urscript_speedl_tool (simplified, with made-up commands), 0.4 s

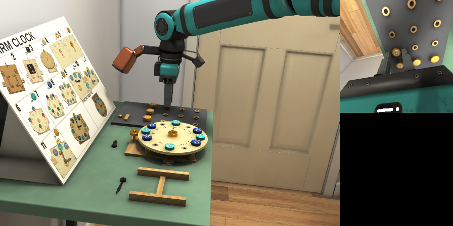R 19 402 1051, 0 100 0, -12 0 -99, 28. Camera 439, 2 39 92, 100 -6 0

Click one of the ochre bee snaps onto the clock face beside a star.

speedl(in_tool([-0.001, 0.000, 0.013, 0.00, 0.00, 0.00]), a=5)
rq_move(190)
